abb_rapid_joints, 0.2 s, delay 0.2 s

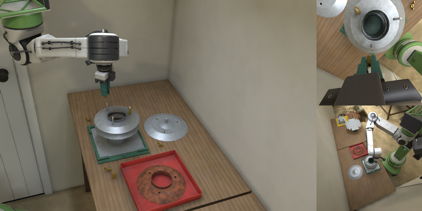R joints 73 107 -109 132 -89 64 -67, 614 -73 236, 0 0 -100, -85 -53 0, 13. Torso joints 559. Base. Camera 4 -1142 1044, 54 61 -58, 78 -63 6
MoveAbsJ [73.3,107.3,-109.4,131.6,-89.0,64.2,-67.1], vmax, fine, tool0;
g_MoveTo 13.0;
Set_torso [558.8];
Set_base [0.0,0.0,0.0];

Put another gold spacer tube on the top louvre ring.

MoveAbsJ [75.2,106.4,-111.3,130.8,-90.8,63.4,-69.6], vmax, fine, tool0;
g_MoveTo 9.0;
Set_base [0.1,0.0,0.0];
